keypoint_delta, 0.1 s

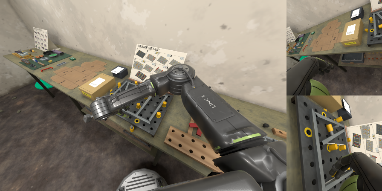R -92 453 319, 43 90 8, -18 0 98, 35, tips 15 22 124, 24 72 125, 7 72 125, -10 40 66, -22 39 59. L -471 211 121, 0 100 0, 18 0 -98, 96, tips 15 12 123, 21 -106 124, 4 -106 125, -13 -107 122, -28 -104 102. Base. Head -10 45. Camera 1390, 0 71 71, 100 0 0

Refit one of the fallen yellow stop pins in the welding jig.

R498506479523489518505488523t500500500i500500500m500500500r500500500l500500500 L500500500500500500500500500 B500500500 E500500
